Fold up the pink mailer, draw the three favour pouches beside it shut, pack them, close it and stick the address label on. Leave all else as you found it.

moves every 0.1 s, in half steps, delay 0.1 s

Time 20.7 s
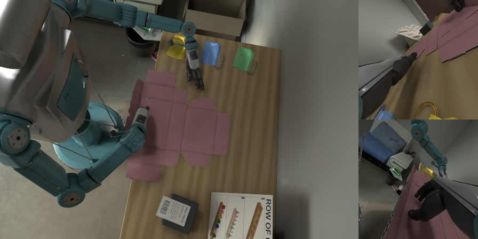C572 R478773338496598520532483593037t515521624i521573625m504573625e422744261 L538784399510595471468531590030t555396575i526356597m504346602e459732440

hold
hold
L500500500
hold
L500500500
hold
L498500501
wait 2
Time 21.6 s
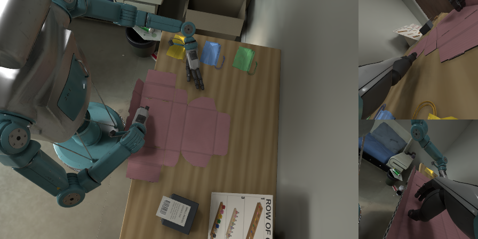C572 R478773338495598520532483593037t515521624i521573625m504573625e422744261 L537784399511595472468530590030t555396575i526356597m504346602e459733441

hold
R498500501 L498500501 B501499500
R495500506 L495500506 B503497500
R493502513 L494500512 B504494501
R493502513 L493502513 B505493501
R493500510 L493500510 B504495500
B503498500
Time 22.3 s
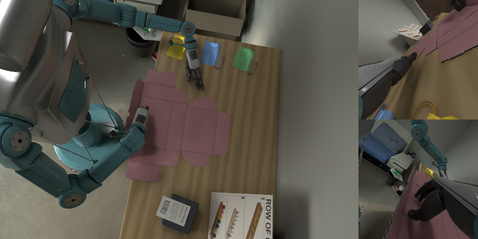C572 R478773338495598520532483593037t515521624i521573625m504573625e423745259 L537784399511595472468530590030t555396575i526356597m504346602e459733440

R498500504
hold
hold
hold
hold
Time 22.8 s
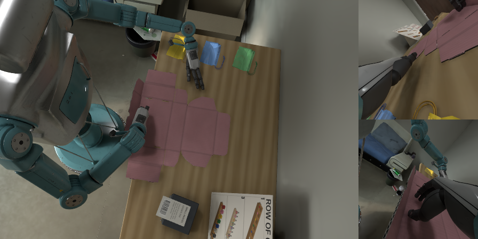C572 R478773338495598520532483593037t515521624i521573625m504573625e424745259 L538784399511595472468530590030t555396575i526356597m504346602e459733440

R502504499 L500502500
R500508497
R499508498 L500504500
R499506498 L500504500
R500508500 L500504500
